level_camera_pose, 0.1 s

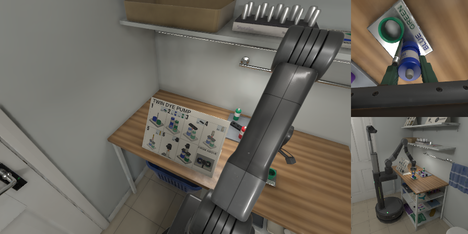R 409 702 428, 0 100 0, -84 0 -54, 35. Base. Head 29 43. Camera 781, 0 68 73, 100 0 0
R602675357500600500416500446035 B500500500 E500500

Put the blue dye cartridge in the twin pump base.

R602678357500600500416500446020
